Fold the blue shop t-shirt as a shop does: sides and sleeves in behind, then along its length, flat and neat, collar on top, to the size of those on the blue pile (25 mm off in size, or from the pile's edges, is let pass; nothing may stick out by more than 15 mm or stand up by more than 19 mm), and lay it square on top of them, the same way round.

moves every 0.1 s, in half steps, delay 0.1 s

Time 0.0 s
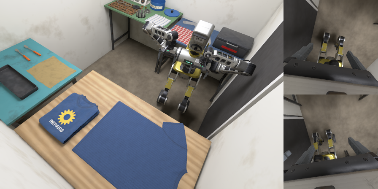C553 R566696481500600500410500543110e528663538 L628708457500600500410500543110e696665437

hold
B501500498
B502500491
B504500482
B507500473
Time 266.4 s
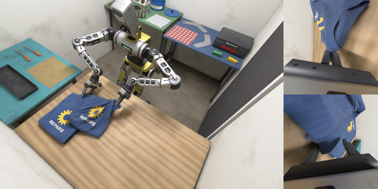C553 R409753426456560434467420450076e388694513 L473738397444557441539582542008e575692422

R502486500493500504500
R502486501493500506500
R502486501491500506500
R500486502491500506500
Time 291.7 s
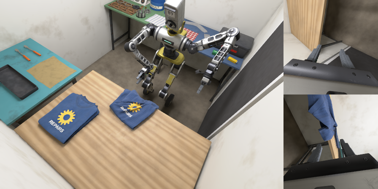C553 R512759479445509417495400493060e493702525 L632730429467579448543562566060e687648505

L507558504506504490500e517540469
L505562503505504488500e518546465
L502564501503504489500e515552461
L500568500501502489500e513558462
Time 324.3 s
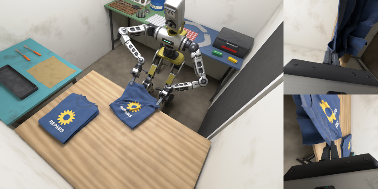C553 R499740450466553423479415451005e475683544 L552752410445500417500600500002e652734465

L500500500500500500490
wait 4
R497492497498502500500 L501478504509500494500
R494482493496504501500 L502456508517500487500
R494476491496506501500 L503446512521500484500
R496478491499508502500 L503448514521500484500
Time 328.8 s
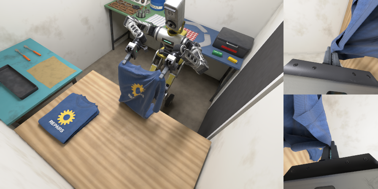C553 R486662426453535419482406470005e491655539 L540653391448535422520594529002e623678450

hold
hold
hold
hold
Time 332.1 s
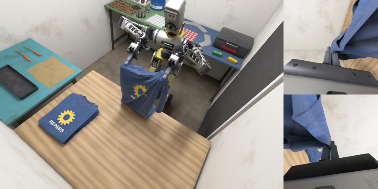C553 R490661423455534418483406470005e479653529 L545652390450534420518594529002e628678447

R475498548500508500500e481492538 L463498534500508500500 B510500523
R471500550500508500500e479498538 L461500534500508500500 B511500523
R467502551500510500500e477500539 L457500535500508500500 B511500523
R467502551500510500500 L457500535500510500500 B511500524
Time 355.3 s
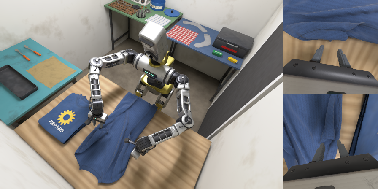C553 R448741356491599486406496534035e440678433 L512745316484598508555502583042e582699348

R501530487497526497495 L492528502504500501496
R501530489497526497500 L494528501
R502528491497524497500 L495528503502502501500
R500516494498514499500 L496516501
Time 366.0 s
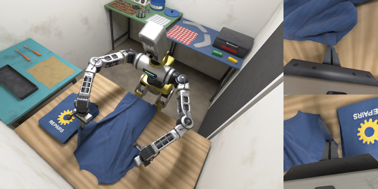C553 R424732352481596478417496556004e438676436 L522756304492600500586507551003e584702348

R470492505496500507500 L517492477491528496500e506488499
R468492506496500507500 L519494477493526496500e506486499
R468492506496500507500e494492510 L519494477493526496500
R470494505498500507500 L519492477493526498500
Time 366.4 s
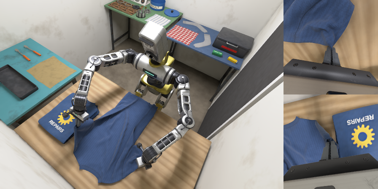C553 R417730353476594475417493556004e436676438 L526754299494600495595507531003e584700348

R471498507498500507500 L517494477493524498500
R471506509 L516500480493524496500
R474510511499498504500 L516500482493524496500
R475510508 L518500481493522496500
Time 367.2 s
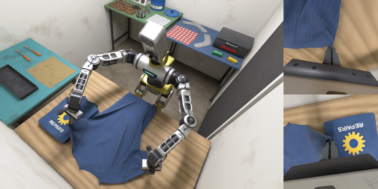C553 R405732356469591472417489555004e433677442 L534753290497599487600502495003e587698348

R474510511499500504500 L518500481493522496500
R473508509497500505500 L516500480495522495500
R473508509 L517500479495522495500
R475508508499500502500 L514500482493522498500
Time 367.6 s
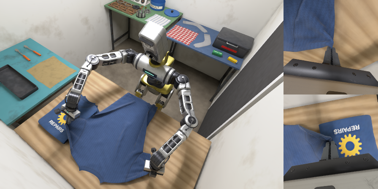C553 R399734358467590471418487555004e432678444 L538753286498599483598498478003e589698348

R485506506 L510500489496514499500
hold
R500500500500500502500
hold
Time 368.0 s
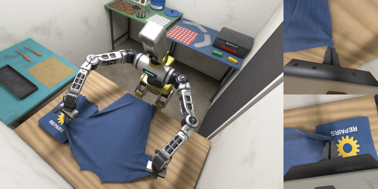C553 R396735359466589471418487555004e431679445 L540753284497598481595496468003e590698348

hold
hold
hold
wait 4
R494502501e502496500 L502502491
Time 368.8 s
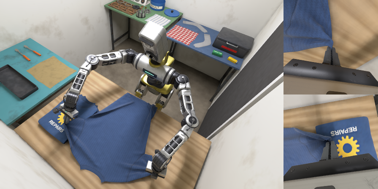C553 R396735359465589471418486555004e431679445 L540753284497598481595496468003e590698348

R486504503e502496500 L502504485498502500500
R484506504500498502500 L501506481496502501500
R484506504 L503506481497500503500
R484506504501500504500 L501506481497500503500
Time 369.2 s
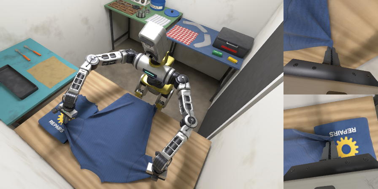C553 R394736359465589471417485555004e431679445 L540754281497598479594496467003e588699348

R486506503 L501506481496500501500
R486506503 L501506481496500501500
R484504502499500502500 L503506481497502503500
R484504502 L501504481497502503500
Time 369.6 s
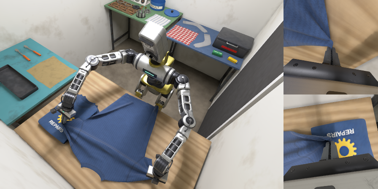C553 R390738360464588471418484555004e431680445 L541755277495597477595497468003e586699348

R486506503500500502500 L502504483496500501500
R491504504500500502500 L501504489
hold
hold
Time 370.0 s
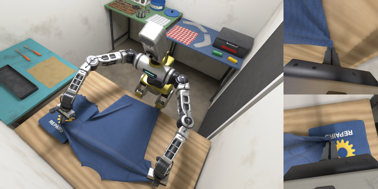C553 R388739361462588470418483554004e430681445 L541756274494597475594497467003e584700348

hold
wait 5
R505492497 L493482504499500502500
R511484493500500498500 L486464510499498504500
R515480492 L484456512499498504500
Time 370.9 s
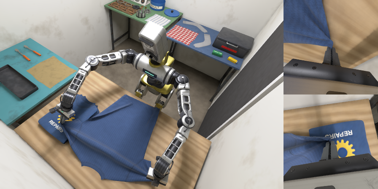C553 R389737360463588470418484554004e431681445 L540752275493596474595499468003e585698348

R515484494498500499500 L484460512499498504500
R515484494498500499500 L484460512499498504500
R513482495 L483460513499498504500
R515484492499500496500 L479462516499498504500
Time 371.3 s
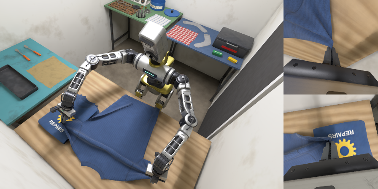C553 R392733359464588469418485555004e431679445 L536744277490596473595501470003e587695348

R515486492 L477462516499498504500e501480498
R515486492498500499500 L475464516501498506500e500480500
R515486492498500499500 L475464516501498506500
R515486492 L473464517500498506500
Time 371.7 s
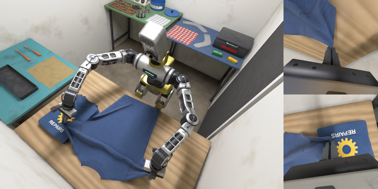C553 R396730357466588468417488555004e432677445 L531736281487595473596505471003e587692348

R515486492499500496500 L473462517500498506500
R515486494 L475464516500498506500
R513486495498500499500 L475464516500498506500
R515486492498500499500 L475464516500498506500
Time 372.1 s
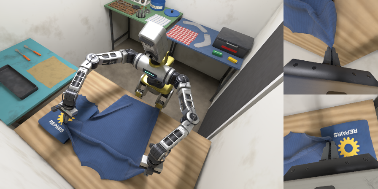C553 R399727356467589467417490555004e432676444 L525728284483594472596509473003e587689348

R515486492497500497500 L473464517501498506500
R516486492 L468470522501498506500
R516486492498500499500 L461474526500498506500
R518486489498500499500 L458476529500500506500
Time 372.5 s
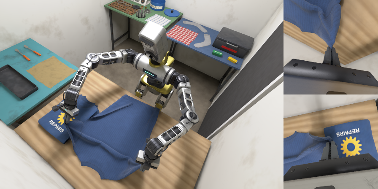C553 R402724354469589466417492555004e433675444 L519721288480594472596513474003e585687348

R518486489497500497500 L458478529501500506500
R518486491497500497500 L455478528501500506500
R518486491496500499500e504486499 L455476528501500504500e476484504
R518486491496500499500 L458476529501500504500e474482504
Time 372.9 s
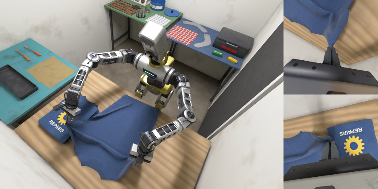C553 R406721352470589464417495555004e433674443 L509716294476593472595517475003e581686348

R516486492 L461478526501500506500e481488505
R509492496500500498500 L475488516
R503496497
hold
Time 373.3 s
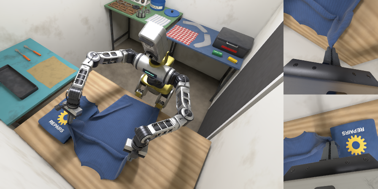C553 R409719351471588463417496556004e434672443 L503713298474592473595519475003e576683349

hold
hold
hold
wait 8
L518512491502496500500
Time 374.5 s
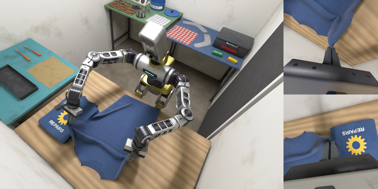C553 R409719351471588463417496556004e434672443 L503713298474592473595520475003e576683349

L536524481503492497500
L543530475503488497500
L543530475503488497500
L544530477503490495500
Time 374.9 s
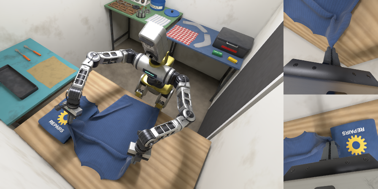C553 R409719351471588463417496556004e434672443 L509717295476593473596519480003e580685348

L544530477503490495500
L544530477503488497500
L542530477505488497500
L538536480505486497500
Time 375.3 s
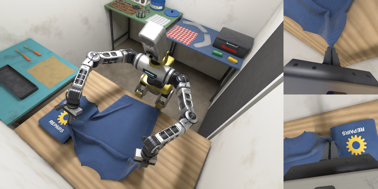C553 R409719351471588463417496556004e434672443 L520724289482595474598516490003e585688348

L533544485505484497500
L532548486505484497500
L532548486505484497500
L532548486505482497500
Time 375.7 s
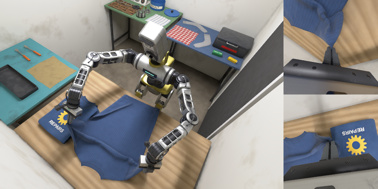C553 R409719351471588463417496556004e434672443 L526733287486596476599514500003e587691348

L531548484506482499500e506510500
L532548486506484499500
L532546486505484497500
L524542490503482497500
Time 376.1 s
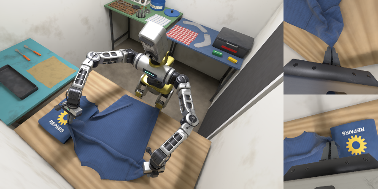C553 R409719351471588463417496556004e434672443 L534744283491597479598512515003e588695348

L517538494502482500500
L515534494502482501500
R500500500 L515534494502484501500
L513534495502484501500
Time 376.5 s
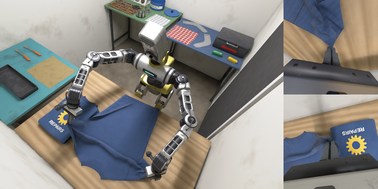C553 R409719351471588463417496556004e434672443 L539753282494598481595511528003e588699348

L515534494502482501500
L515534492502482501500
L513532495502484500512
L507518496
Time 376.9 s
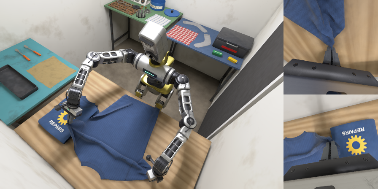C553 R409719351471588463417496556004e434672443 L542760280496598482591511540003e587702348

hold
L500500500
L500500500500500500515
hold
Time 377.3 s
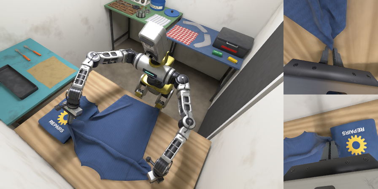C553 R409719351471588463417496556004e434672443 L542762280496598482590511542015e587702348

L502500500500500500503
L509496494
L517490487
L521488484
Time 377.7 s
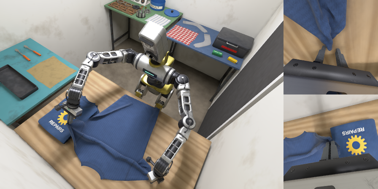C553 R409719351471588463417496556004e434672443 L543762280497598482590511542033e587702348

L521486486500498502504
L512474499503494503500
L505460513505488505500
L499454521505486505500
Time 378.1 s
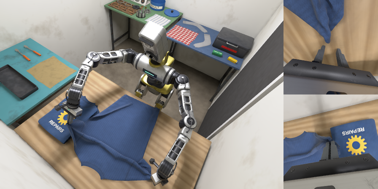C553 R409719351471588463417496556004e434672443 L547757278495598483588512545037e590700348

L501454522507484504503
L501454520508484506500
L500458518507486504500
L499474513505492503500
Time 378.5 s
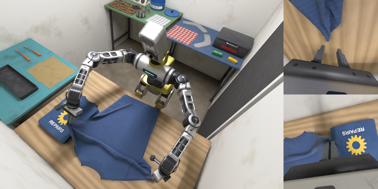C553 R409719351471588463417496556004e434672443 L547748282493599487583513555040e593697348

hold
hold
hold
L491492537503496497500e521494503
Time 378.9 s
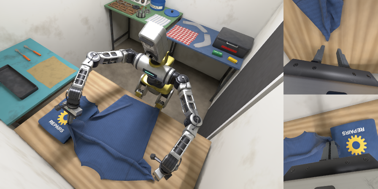C553 R409719351471588463417496556004e434672443 L547744284492599488580513558040e594696348

L484484576507492496500e540492504
L482480591507490496500e538492503
L482482591507490494500
L480480592507490494500
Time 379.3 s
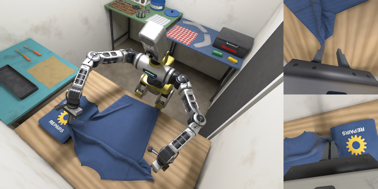C553 R409719351471588463417496556004e434672443 L544742296495599492578509562040e600695349

L480478592509490496500
L480480592509490496500
L480480592509488494500
L480480592509488494500
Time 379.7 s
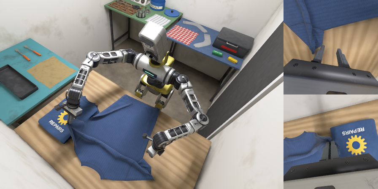C553 R409719351471588463417496556004e434672443 L539737316499600496573503568040e603694349

L480480592509490496500
L480480592509490496500
L480480592507490496500e483488496
Re500500498 L480480592507490496500e481476497
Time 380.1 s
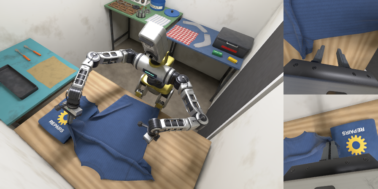C553 R409719351471588463417496556004e434672443 L534733336503600502567497574040e602694349

L480482585509492496500e477472498
L488488552505494497500
hold
L500500502502500500500
